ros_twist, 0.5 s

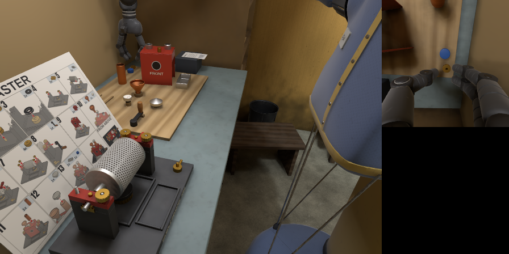R 906 -509 879, 2 -1 -100, 100 -10 2, 29, tips 0 -27 177, 15 24 178, -15 25 178. Camera 420 673 1293, 13 -83 -55, -98 -18 3

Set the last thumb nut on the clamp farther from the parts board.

twist: {linear: {x: 0.000, y: 0.000, z: -0.035}, angular: {x: 0.00, y: 0.00, z: 0.00}}
gripper: {position: 0.029}
thumb: {thumb_x: 0.000, thumb_y: 0.000, thumb_z: 0.000}
index: {index_x: 0.000, index_y: 0.000, index_z: 0.000}
middle: {middle_x: 0.000, middle_y: 0.000, middle_z: 0.000}
